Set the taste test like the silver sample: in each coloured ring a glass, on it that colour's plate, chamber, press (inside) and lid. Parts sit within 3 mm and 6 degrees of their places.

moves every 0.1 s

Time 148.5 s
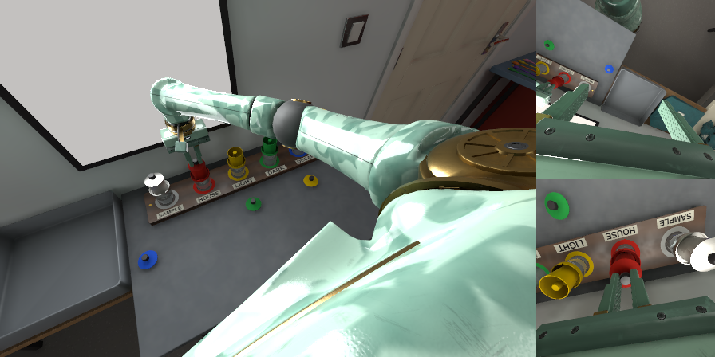C553 R448626364500600500411500455016e516569338 L417545274501600499425500434110e394491205 E459552

R500500500500500500515
hold
hold
hold
hold
R500492499
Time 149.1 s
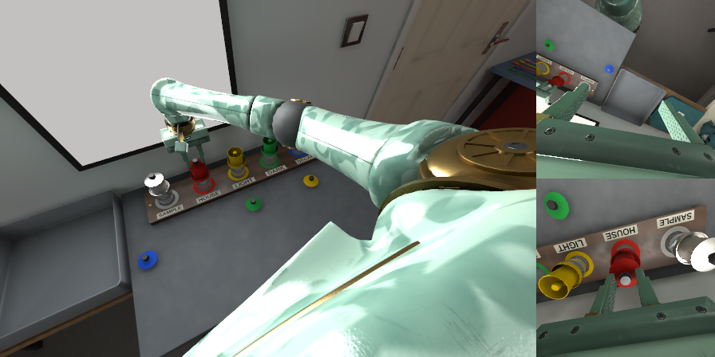C553 R448627364500600500411500455031e515569338 L417545274501600499425500434110e394491205 E459552

R500485498
R497482491
R492484481
R485491468
R481499459500500500506
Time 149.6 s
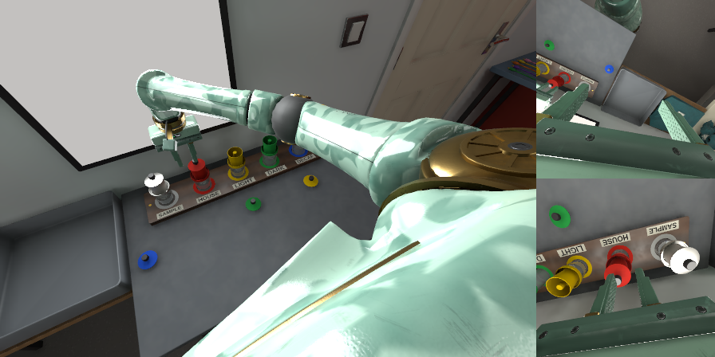C553 R444619356500600500411500455031e514567338 L417545274501600499425500434110e394491205 E459552

R480510455
R480518456
R481523457
R481524458
R481524458
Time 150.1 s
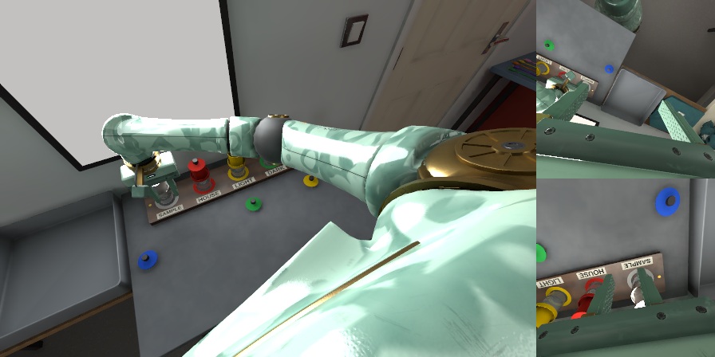C553 R433629332500600500411500455037e505574330 L417545274501600499425500434110e394491205 E459552

R481524459
R482525459
R482525459
R483525460
R484523464
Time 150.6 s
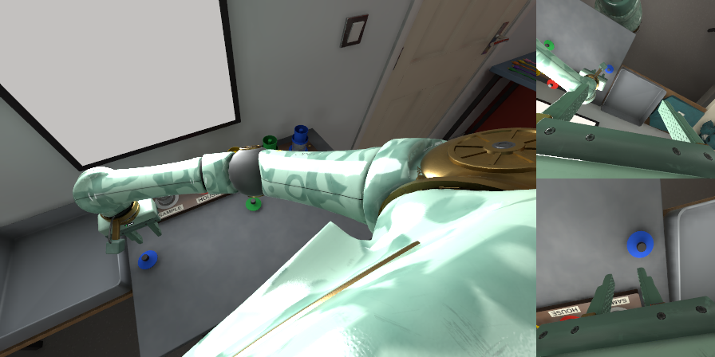C553 R423643309500600500411500455037e494579315 L417545274501600499425500434110e394491205 E459552

R488517473
R492510484
R497505493
hold
hold
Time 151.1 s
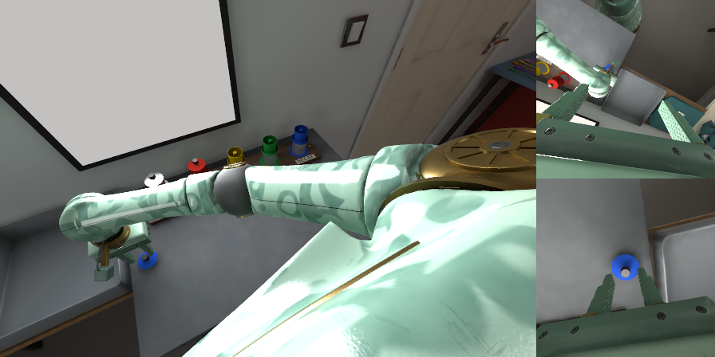C553 R419649301500600500411500455037e490580307 L417545274501600499425500434110e394491205 E459552

R501505501
R501511501
R500513500
R500511500
R500508500
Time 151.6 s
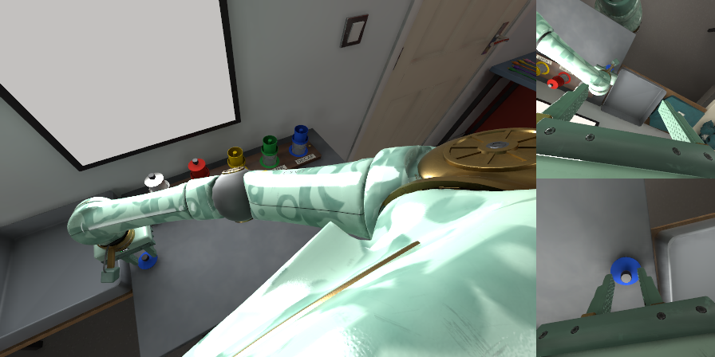C553 R419654301500600500411500455037e489581305 L417545274501600499425500434110e394491205 E459552

R500505500
hold
hold
R501499500500500500473
hold
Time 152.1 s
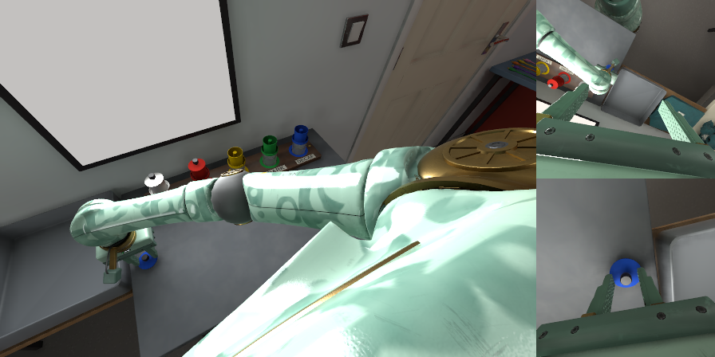C553 R419655302500600500411500455025e489581304 L417545274501600499425500434110e394491205 E459552

R500500500
hold
hold
R500500500500500500493
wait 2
R503493502
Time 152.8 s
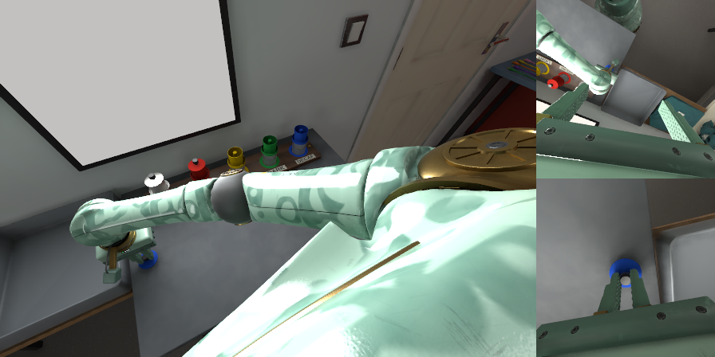C553 R419655302500600500411500455016e489581304 L417545274501600499425500434110e394491205 E459552

R507486505
R517482515
R528481525
R535482532
R538484535
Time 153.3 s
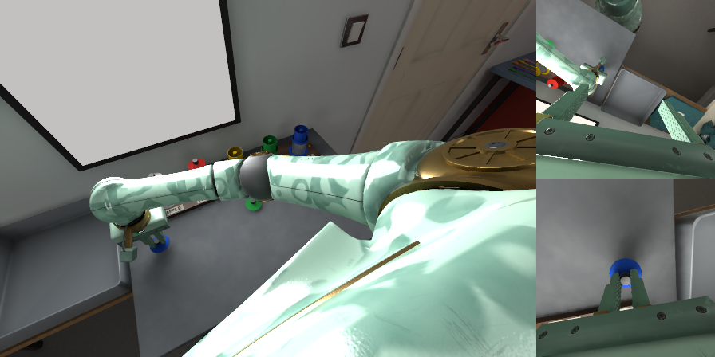C553 R430646312499600501411499455016e502583319 L417545274501600499425500434110e394491205 E459552

R538485535
R538485534
R539485535
R539486536
R539487536
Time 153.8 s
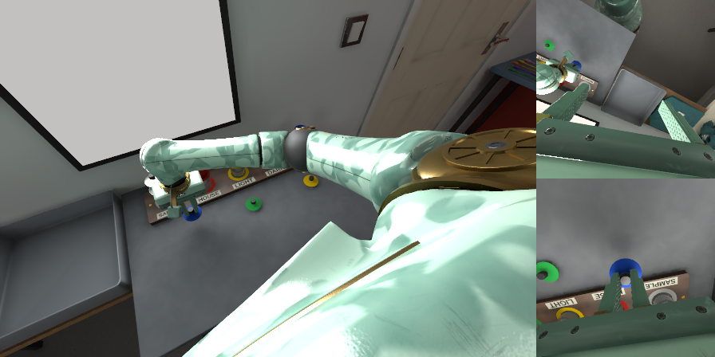C553 R451638331499600500411500455016e523581334 L417545274501600499425500434110e394491205 E459552

R539487536
R539487536
R539487535
R539487535
R539487535
